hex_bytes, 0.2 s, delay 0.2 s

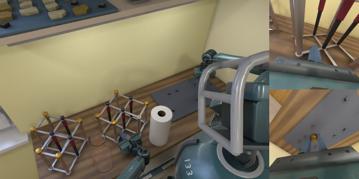R 389 771 844, 0 100 1, -100 0 -1, 23. L -82 880 579, -55 29 79, 82 0 57, 0. Base. Camera 906, -1 69 73, 100 1 0

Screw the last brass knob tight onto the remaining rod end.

8DEA1372D8047EC5E2DD3800800800800800800FFF800800800
